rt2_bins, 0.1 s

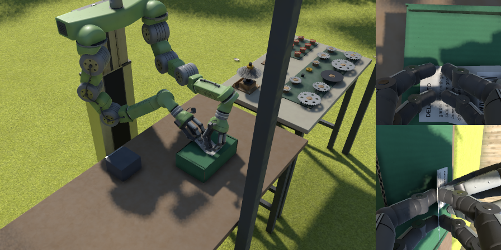R 570 -30 899, 87 0 -48, 48 0 87, 0, tips 18 -6 145, 18 6 146, -18 6 146, -18 -6 146. L 643 -44 887, 1 -42 -91, -100 -1 0, 5, tips 19 11 147, 18 -11 146, -18 -9 146, -18 11 146. Base. Camera 1328 -1052 2002, -49 60 -63, 77 64 1

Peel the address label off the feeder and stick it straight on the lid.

0 128 128 129 128 128 128 255 128 126 129 128 132 130 128 132 130 128 124 130 128 128 128 128 128 128 244 128 128 128 128 128 128 128 128 128 128 128 128 128 128 128
